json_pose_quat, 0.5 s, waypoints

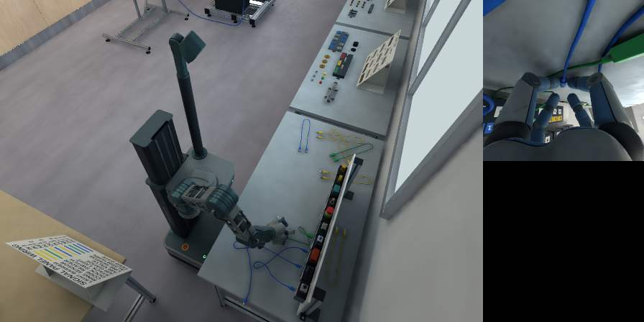R 526 -9 28, 32 60 -73, -38 79 48, 28, tips 0 -23 158, 23 0 158, 0 24 157, -24 0 158. Base. Camera 589 -611 1385, -27 53 -81, 90 44 -1
{"arm": {"position": [0.526, -0.009, 0.028], "rotation": [0.219, -0.135, 0.921, 0.292], "gripper": 0.028, "thumb": [0.000, -0.023, 0.158], "index": [0.023, 0.000, 0.158], "middle": [0.000, 0.024, 0.157], "ring": [-0.024, 0.000, 0.158]}, "base": [0.000, 0.000, 0.000]}

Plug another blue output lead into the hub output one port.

{"arm": {"position": [0.525, -0.011, 0.023], "rotation": [0.219, -0.134, 0.922, 0.291], "gripper": 0.013, "thumb": [0.000, -0.015, 0.155], "index": [0.013, 0.000, 0.155], "middle": [0.000, 0.015, 0.154], "ring": [-0.014, 0.000, 0.155]}}
